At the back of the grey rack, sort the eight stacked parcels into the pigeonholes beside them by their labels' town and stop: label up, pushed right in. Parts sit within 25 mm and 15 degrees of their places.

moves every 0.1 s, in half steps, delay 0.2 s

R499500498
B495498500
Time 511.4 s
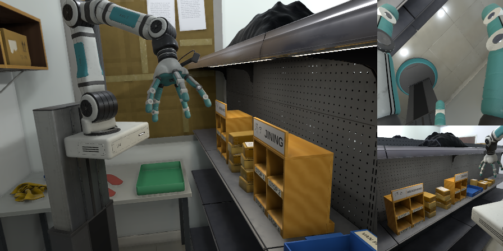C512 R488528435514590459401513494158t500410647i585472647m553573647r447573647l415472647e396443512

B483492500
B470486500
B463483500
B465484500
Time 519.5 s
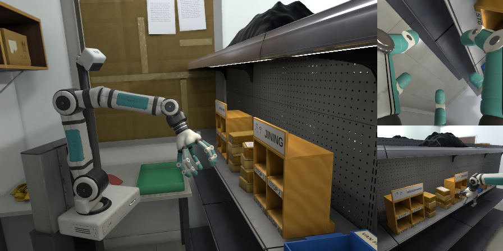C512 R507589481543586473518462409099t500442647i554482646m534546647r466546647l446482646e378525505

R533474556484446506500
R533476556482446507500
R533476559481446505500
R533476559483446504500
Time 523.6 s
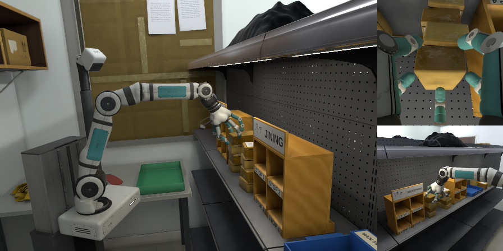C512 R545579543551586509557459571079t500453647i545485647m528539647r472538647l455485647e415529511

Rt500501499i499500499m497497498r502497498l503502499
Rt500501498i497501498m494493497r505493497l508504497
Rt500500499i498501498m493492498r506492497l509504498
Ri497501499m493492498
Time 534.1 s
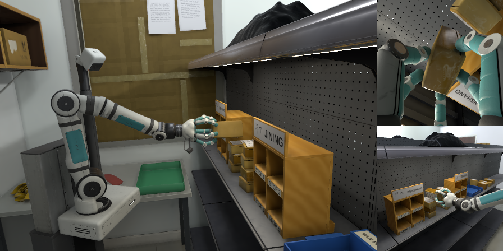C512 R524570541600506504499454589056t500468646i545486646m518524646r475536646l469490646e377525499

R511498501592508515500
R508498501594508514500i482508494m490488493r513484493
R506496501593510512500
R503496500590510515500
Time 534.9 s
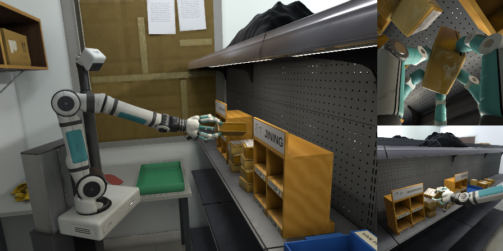C512 R527570543598520508521405475056t500468646i545486646m518524646r475537646l469490646e377525499

R499490498539506504500i482508495r513484494l514507494
R500492500527504501500
R499494498516502500500
R499496498508502501500
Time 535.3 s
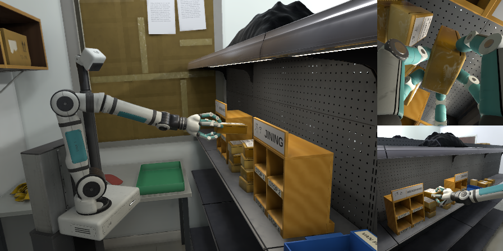C512 R528568543597520510523418447056t500468646i545486646m518525646r475537646l469490646e376525499

hold
hold
hold
R498498494
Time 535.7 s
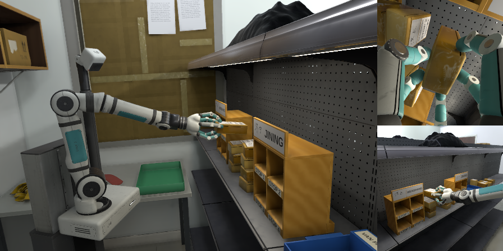C512 R528568543597521510523421443056t500468646i545486646m518525646r475537646l469490646e376525499

R500500487500502497500
R501500473502504496500t500510496i482509494m489488493l513508494
R504502461501506494500
R509498441500510490500
R513492425499514486500
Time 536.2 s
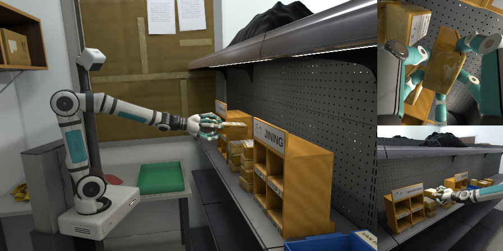C512 R528569538598518507519420443056t500468646i545486646m518525646r475537646l469491646e376525500

R515476410498514478500
R515462402497514474500
R511448400496514470500
R507440404496512467500
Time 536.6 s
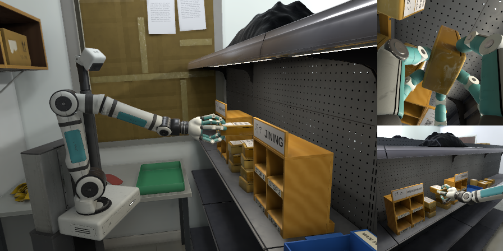C512 R532564519600504498502418443056t500468646i545487646m518525646r475537646l469491646e376525501

R499434405497508468500
R493434403497506468500
R483440400497506471500
R474450399497504474500
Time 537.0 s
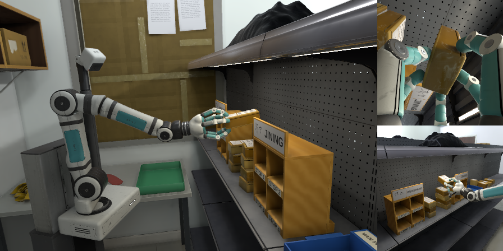C512 R532550498598481491479419445056t500468646i545487646m518525646r475537646l469491646e376525504

R465462397498502478500
R458478395499502483500
R455498395500502490500r514484493l512508495
R455520397500500497500
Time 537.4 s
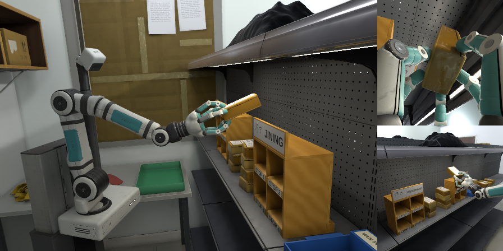C512 R526542479594467491467422447056t500468646i545487646m518525646r475537646l469491646e375526507

R455542405501498504500
R459558412503498510500
R465572420503496516500
R472582425504496520500
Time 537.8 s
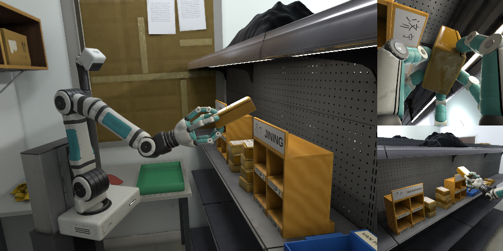C512 R516550456595469492469422446056t500468645i545487646m518525646r475537646l469491646e379525509

R480590431505494525500
R488594438504492527500
R499596442503490529500
R508596444503488529500
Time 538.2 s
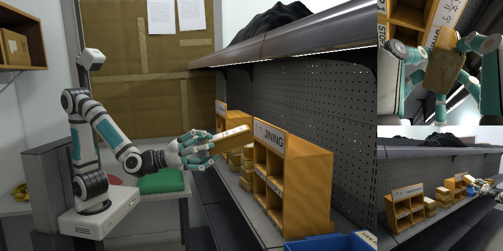C512 R512570441599486497487419443056t500468645i545487646m518525646r475537646l469491646e388525504

R519594448502486527500
R528590452502484527500t501509497i482510494m490488494r515483493l512507495
R533580458501486523500
R532566466500488518500
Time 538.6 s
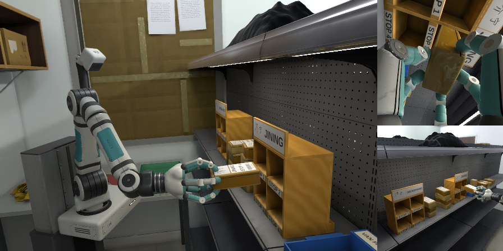C512 R516591430599507508510420442056t500468645i545487646m518525646r475537646l469491646e400527489

R525546477499492514500t501509497m489487493
R519530485499494508500
R512516493
R506508498500500503500
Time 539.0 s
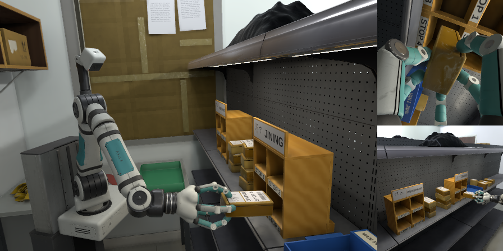C512 R521603425597518514523421443056t500469646i545487646m518526646r475537646l469491646e409531478

R502500499
R498498501500500500500t501508497l511508496
hold
hold
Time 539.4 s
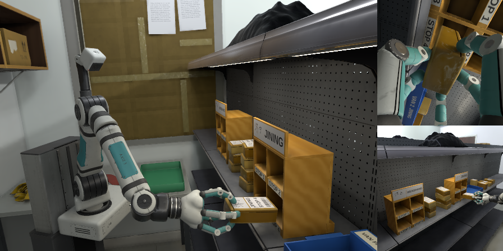C512 R523605424597520515525421443056t500469646i545487646m518526646r475537646l469491646e410532477

hold
hold
R498498501
R500498503
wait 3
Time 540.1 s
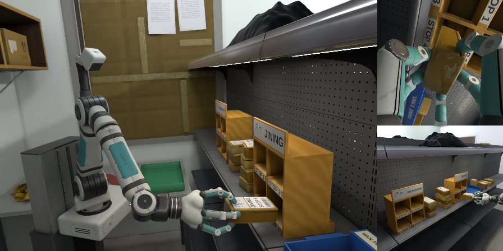C512 R523605424597519515525421443056t500469646i545487646m518526646r475537646l469491647e410532478

R501498502
R511498504
R535500508499500498500
R554502510
R571504511
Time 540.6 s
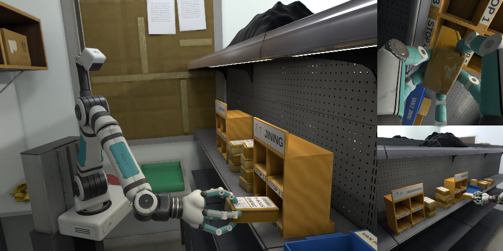C512 R525605425597519515525421443056t500469646i545487646m518526646r475537646l469491647e412532477

R579504511
R576504510500500497500
R564506509
R545506507
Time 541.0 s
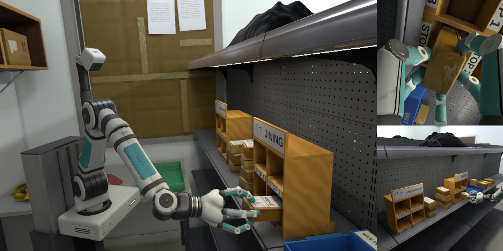C512 R542606427597519515524421444056t500469646i545487646m518526646r475537646l469491647e420536474

R527504504t501506497i486507496m492490495r511487495l508506496
R514502501t500502499i495502499m497497499r504496499l503502499
Rt500499500i501500500m500501500r500501500l499500500
R500500500498500501500
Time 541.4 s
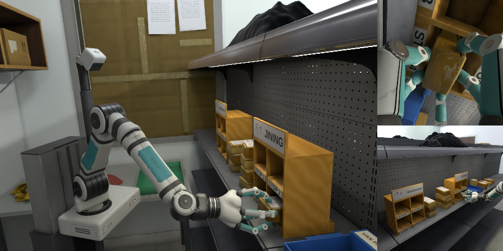C512 R551608428597518515524421444057t500468645i545487646m518526646r474538646l468491646e425539473

R498500501498502504500t500499500m500500499r499500500l499500500
R497498503499502508500i501500500m500500499l499500500
R497496503499502514500t500497500i503499500m501502500r499502500l497499500
R496496501497502518500t500490500i507497500m506507500r496505500l492497500
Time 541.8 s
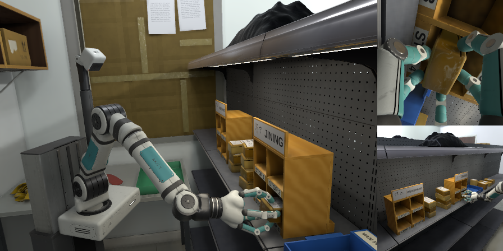C512 R551609429597521514525421444061t500466646i546487646m519527646r473539646l467490647e425539474

R496498501497502518500t500484500i509496500m510513500r493508500l486495499
R497498500499502514500t500482500i511495500m510513500r492509500l485495499
R497498500498502510500t500490500i507497500r495506500l487495499
Rt500497500i503498500r498502500
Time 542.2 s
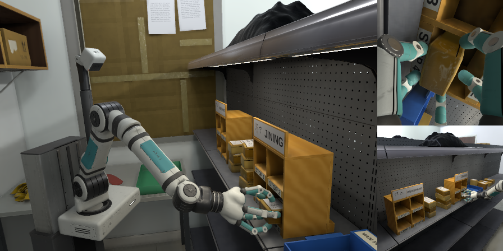C512 R551609429594532513534424445081t500454646i554484646m526536646r468545647l457486647e423537476

Ri500500501r500499500l499499500
R494498499i498500500r501498500
R487498500i497501500r501498500l503501500
R477498498500500503500i497501500r502497500
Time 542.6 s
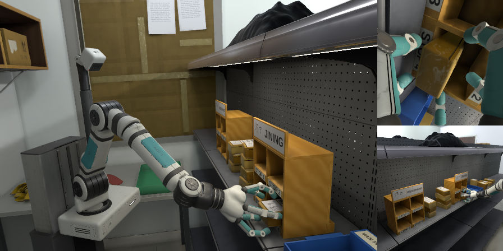C512 R551609429593535512536424445093t500447646i558481646m530542646r465548647l448483646e423537476

R471498496i497501500
R471492496500500497500i497501500r502497500
R473486499501498489500i497501500
R480474498503498479500i497501500r502497500
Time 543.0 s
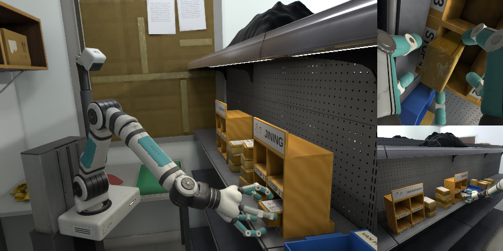C512 R546608428593536511536424445091t500448646i555482646m530542646r467545647l450484646e420535477

R489466499504500471500i497501500
R500468500504500471500i497501500
R506478501503500475500i497501500
R514488501502500477500
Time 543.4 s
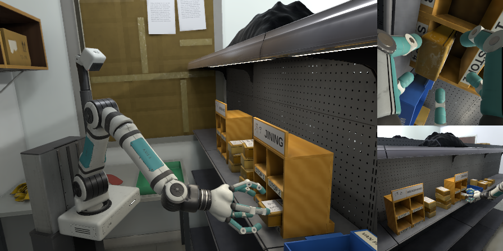C512 R543603428597520513524421444089t500448646i552483646m530542646r469543647l450484646e419535476

R524496504502500483500
R527500504501500486500
R522500505503500487500
R515500503502500490500
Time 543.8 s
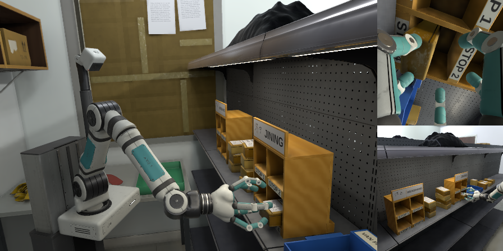C512 R548600428599506513512419443089t500448646i550484646m530542646r469542647l451484646e423538474

R508500501501500494500
R501498502
Rt500500501l500500501
hold
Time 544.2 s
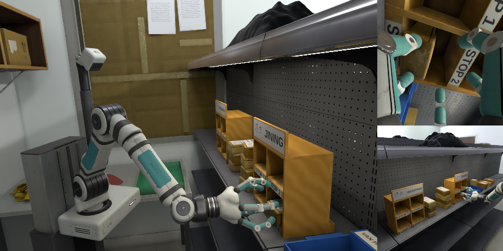C512 R551601429599500513508419442089t500448646i550484646m530542646r469542647l451484646e426540472

hold
R497498500t500496500i504499500m503503500r498503500l495499500
R492496499t500494499i506498500m504505500r497505500l492498500
R483494498i505498500r497504500l492497500
R473490499l497499500
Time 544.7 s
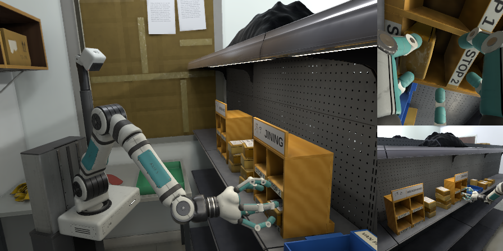C512 R550601429599500513508419442094t500444647i552483646m532544646r468544647l447483647e425539473

R465486505496502501500t500499500
R465484514491504502500
R469478525485506504500
R475474536478510508500l501500500
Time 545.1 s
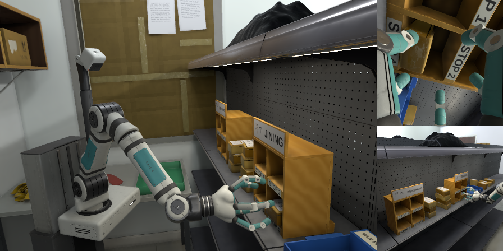C512 R544598430599501511507417444100t500442646i555482646m534547646r466546647l444482647e420536476

R481470549472512510500
R483470558467514514500
R485468564461516519500
R483466568458518521500
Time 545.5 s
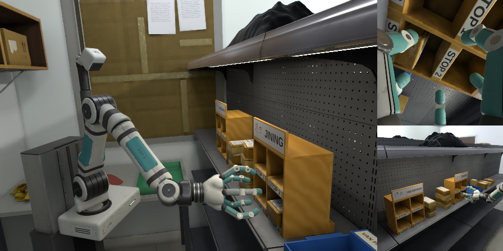C512 R540593439599510501510408461100t500441646i555482646m534547646r466547647l445482647e410529488

R482462572456516526500
R481460575456512531500
R482458576458508534500
R484458572464504535500
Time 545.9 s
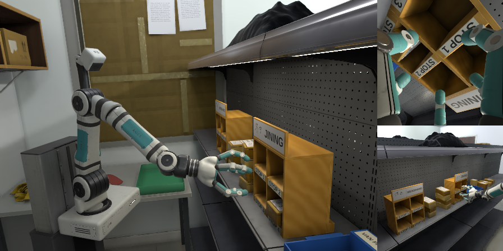C512 R537587452596524486522403487100t500441646i555482646m534547646r466546647l445482647e393525501

R490468547476502525500
R495484522489500515500
R499496514495498509500
R500496516498496507500
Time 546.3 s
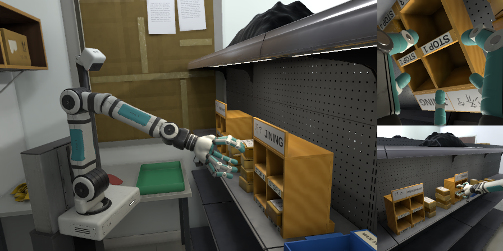C512 R534579465589539476542410508100t500441646i555482646m534547646r466547647l445482647e384525505

R498494517499494508500
R497492513496496508500
R499490511496496508500
R499490511496496508500
